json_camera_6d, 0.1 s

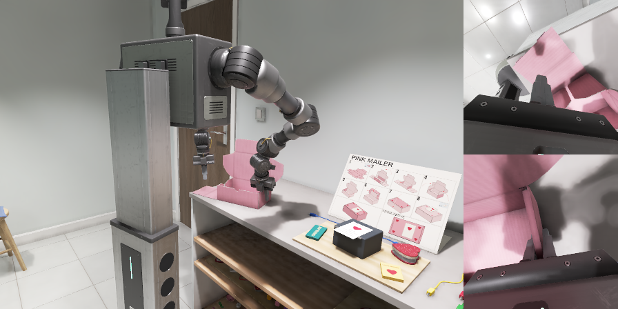R 163 212 1417, 17 83 53, 87 12 -48, 9. L -143 122 1556, 6 99 15, 100 -7 6, 0. Base. Camera 542, 2 -98 -22
{"right": {"position": [0.163, 0.212, 1.417], "rotation": [0.466, -0.542, 0.699, 0.867, 0.125, -0.482], "gripper": 0.009}, "left": {"position": [-0.143, 0.122, 1.556], "rotation": [-0.065, -0.142, 0.988, 0.996, -0.069, 0.056], "gripper": 0.000}, "base": [0.000, 0.000, 0.000]}

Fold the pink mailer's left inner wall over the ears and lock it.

{"right": {"position": [0.165, 0.223, 1.421], "rotation": [0.468, -0.532, 0.705, 0.867, 0.124, -0.482], "gripper": 0.008}, "left": {"position": [-0.155, 0.130, 1.571], "rotation": [0.108, -0.155, 0.982, 0.993, -0.023, -0.113], "gripper": 0.000}, "base": [0.000, 0.000, 0.000]}
